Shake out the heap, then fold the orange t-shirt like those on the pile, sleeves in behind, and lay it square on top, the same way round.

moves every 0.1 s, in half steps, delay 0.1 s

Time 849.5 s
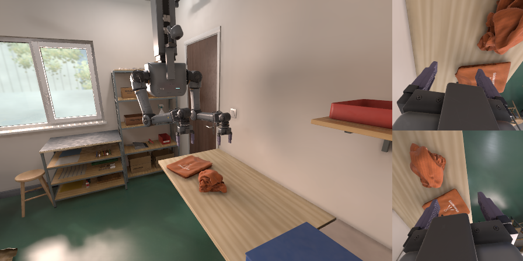C516 R479617560500600500410500456094e408584611 L554637614500600500410500456094e497590684

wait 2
Re506500510
Re512500516
Re513500518
R501502502
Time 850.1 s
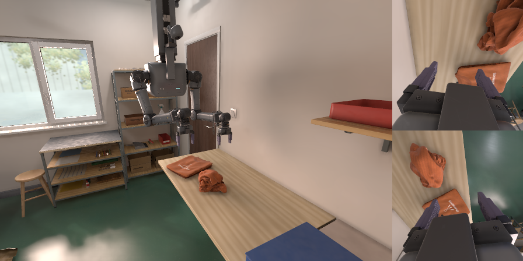C516 R479617560500600500410500456094e409584613 L554637614500600500410500456094e497590684

R505512509
R511524514
R519540523
R524554532
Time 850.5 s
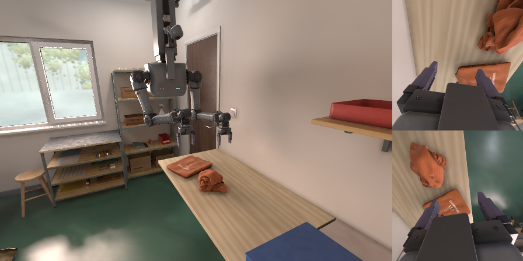C516 R480620561500600500410500456094e410585615 L554637614500600500410500456094e497590684

R527560537
R529558536
R531558535
R529558536
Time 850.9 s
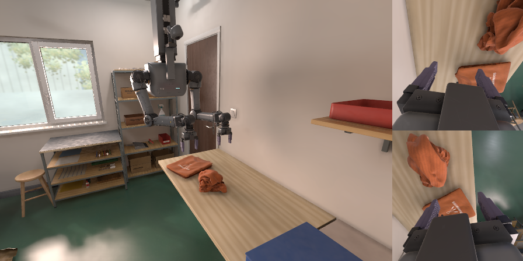C516 R486633569500600500410500456094e410585617 L554637614500600500410500456094e497590684

R526558535
R528558534
R525548529
R512524516
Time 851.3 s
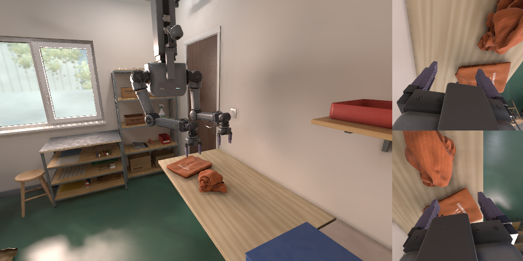C516 R492646577499600500410500456094e412585618 L554637614500600500410500456094e497590684

hold
hold
hold
hold
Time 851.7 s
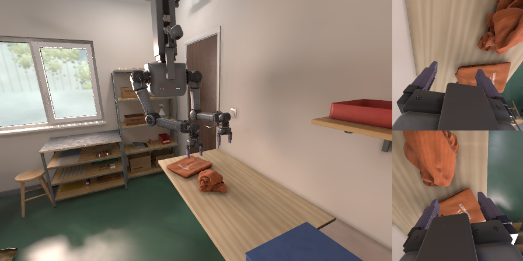C516 R494649579500600500410500456094e413584618 L554637614500600500410500456094e497590684

B500499503
B502495510
B504489521
B506483533
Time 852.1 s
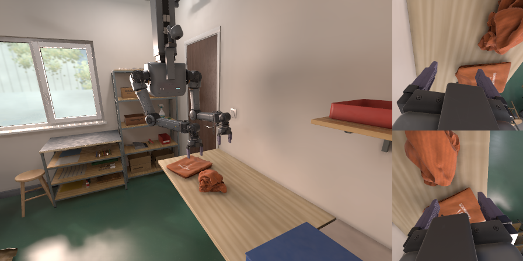C516 R495649579500600500411500454094e413584617 L554637616500600500411500454094e496590684

B507478544
B509473552
B511469560
B513466567
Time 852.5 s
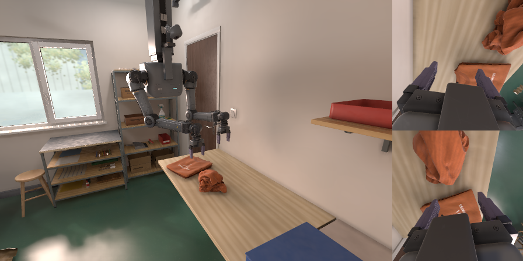C516 R499649580500600500419500442094e412584607 L553637625500600500419500442094e487590685

B514464572
B514463575
B515462577
B515461578
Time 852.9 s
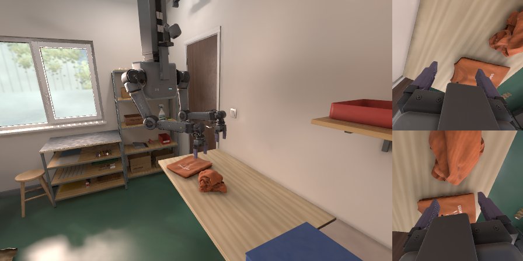C516 R505649583500600500434500425094e415584591 L548637639500600500433500425094e471590683

B515462576
B514464572
B513467567
B511470561
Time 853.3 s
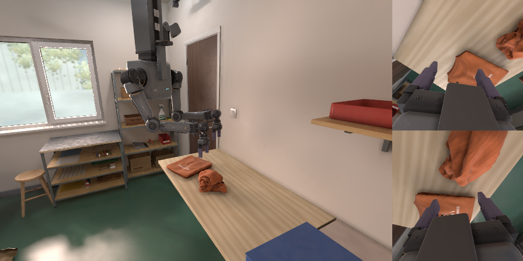C516 R512649587500600500452500412094e422584574 L541637651500600500452500412094e455590676

R501500502 B509474552
B507478543
B506483534
B504488523
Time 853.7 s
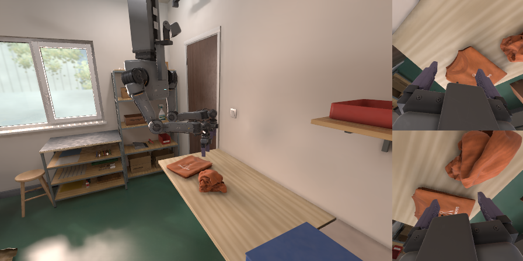C516 R515649591500600500466500406094e429584564 L534637659500600500466500406094e445590670

B502494511
hold
hold
hold
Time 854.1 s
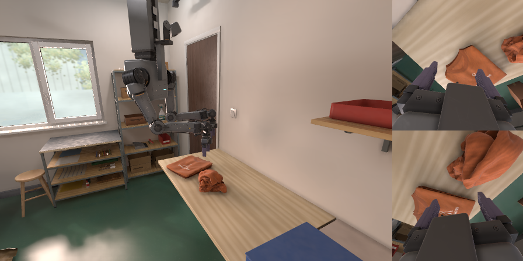C516 R516649592500600500469500405094e431584561 L533637660500600500469500405094e442590668

hold
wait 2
Re506498494
hold
Re509498492
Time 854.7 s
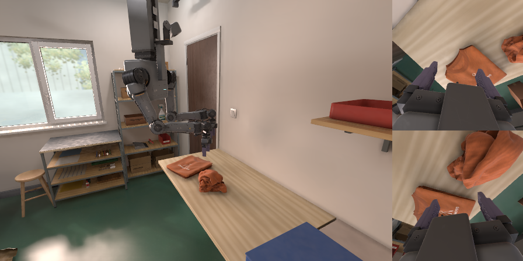C516 R516649592500600500469500405094e432584561 L533637660500600500469500405094e443590668

hold
Re515496493
R498500501500502500481
R495500496500508500500
